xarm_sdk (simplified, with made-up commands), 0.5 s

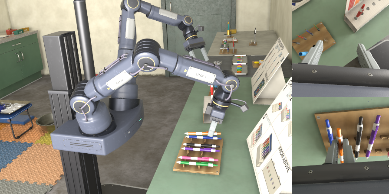R 546 -108 58, -29 -1 -96, 7 -100 -1, 10. L 412 415 215, 43 -31 -85, -57 -82 0, 70. Base. Camera 734 -1239 640, -35 87 -34, 94 34 -8
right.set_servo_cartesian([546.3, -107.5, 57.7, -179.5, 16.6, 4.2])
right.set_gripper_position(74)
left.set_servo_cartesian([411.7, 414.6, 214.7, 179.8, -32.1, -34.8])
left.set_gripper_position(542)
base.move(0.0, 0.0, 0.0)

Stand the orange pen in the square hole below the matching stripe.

right.set_servo_cartesian([535.5, 12.0, 130.6, -177.6, -13.0, 5.5])
right.set_gripper_position(52)
left.set_servo_cartesian([411.4, 414.8, 214.7, 179.8, -32.1, -34.8])
left.set_gripper_position(540)
